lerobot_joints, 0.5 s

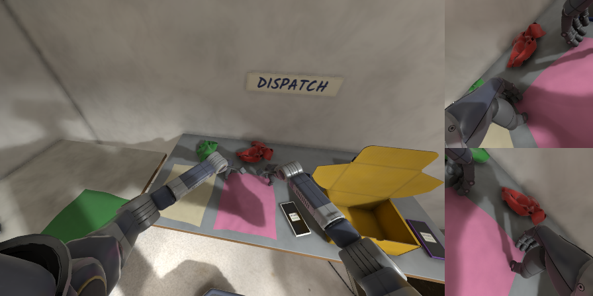R joints 24 47 -62 60 28 -52 21, 643 -131 15, 0 0 -100, 98 18 0, 30, tips 15 24 124, 21 69 125, 4 69 125, -12 70 122, -28 72 109. L joints 17 49 -65 59 24 -53 31, 639 79 16, 0 1 -100, -99 17 0, 30, tips 15 -24 124, 21 -69 125, 4 -69 125, -12 -70 122, -27 -72 109. Torso joints 616. Base. Head 10 42. Camera 117 14 684, 73 13 -67, 17 -98 0
{"right_j1.pos": 23.6, "right_j2.pos": 46.8, "right_j3.pos": -62.4, "right_j4.pos": 59.9, "right_j5.pos": 27.7, "right_j6.pos": -51.6, "right_j7.pos": 20.7, "right_grip.pos": 31, "right_thumb_x.pos": 15.0, "right_thumb_y.pos": 24.1, "right_thumb_z.pos": 124.3, "right_index_x.pos": 21.0, "right_index_y.pos": 69.2, "right_index_z.pos": 124.9, "right_middle_x.pos": 4.1, "right_middle_y.pos": 69.0, "right_middle_z.pos": 125.3, "right_ring_x.pos": -12.4, "right_ring_y.pos": 69.9, "right_ring_z.pos": 121.7, "right_little_x.pos": -27.6, "right_little_y.pos": 71.7, "right_little_z.pos": 109.0, "left_j1.pos": 16.7, "left_j2.pos": 48.6, "left_j3.pos": -64.8, "left_j4.pos": 58.5, "left_j5.pos": 24.1, "left_j6.pos": -52.7, "left_j7.pos": 31.1, "left_grip.pos": 31, "left_thumb_x.pos": 15.1, "left_thumb_y.pos": -24.2, "left_thumb_z.pos": 124.4, "left_index_x.pos": 20.9, "left_index_y.pos": -69.0, "left_index_z.pos": 125.5, "left_middle_x.pos": 3.9, "left_middle_y.pos": -69.5, "left_middle_z.pos": 125.2, "left_ring_x.pos": -12.4, "left_ring_y.pos": -69.6, "left_ring_z.pos": 121.7, "left_little_x.pos": -27.3, "left_little_y.pos": -71.8, "left_little_z.pos": 109.2, "t1.pos": 615.8, "forward.pos": 0.0, "left.pos": 0.0, "turn_left.pos": 0.0, "pan.pos": 10.0, "tilt.pos": 42.1}

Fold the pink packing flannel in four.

{"right_j1.pos": 23.5, "right_j2.pos": 46.7, "right_j3.pos": -62.3, "right_j4.pos": 59.3, "right_j5.pos": 27.9, "right_j6.pos": -51.3, "right_j7.pos": 20.5, "right_grip.pos": 22, "right_thumb_x.pos": 15.0, "right_thumb_y.pos": 28.5, "right_thumb_z.pos": 124.3, "right_index_x.pos": 21.0, "right_index_y.pos": 66.7, "right_index_z.pos": 124.9, "right_middle_x.pos": 4.1, "right_middle_y.pos": 64.4, "right_middle_z.pos": 125.2, "right_ring_x.pos": -12.4, "right_ring_y.pos": 65.4, "right_ring_z.pos": 121.7, "right_little_x.pos": -27.6, "right_little_y.pos": 67.2, "right_little_z.pos": 109.0, "left_j1.pos": 16.6, "left_j2.pos": 48.6, "left_j3.pos": -64.7, "left_j4.pos": 58.3, "left_j5.pos": 24.2, "left_j6.pos": -52.6, "left_j7.pos": 31.0, "left_grip.pos": 21, "left_thumb_x.pos": 15.1, "left_thumb_y.pos": -29.2, "left_thumb_z.pos": 124.4, "left_index_x.pos": 20.9, "left_index_y.pos": -64.4, "left_index_z.pos": 125.5, "left_middle_x.pos": 3.9, "left_middle_y.pos": -65.0, "left_middle_z.pos": 125.2, "left_ring_x.pos": -12.4, "left_ring_y.pos": -65.1, "left_ring_z.pos": 121.7, "left_little_x.pos": -27.3, "left_little_y.pos": -67.3, "left_little_z.pos": 109.2, "t1.pos": 615.6, "forward.pos": 0.0, "left.pos": 0.0, "turn_left.pos": 0.0, "pan.pos": 10.0, "tilt.pos": 42.1}
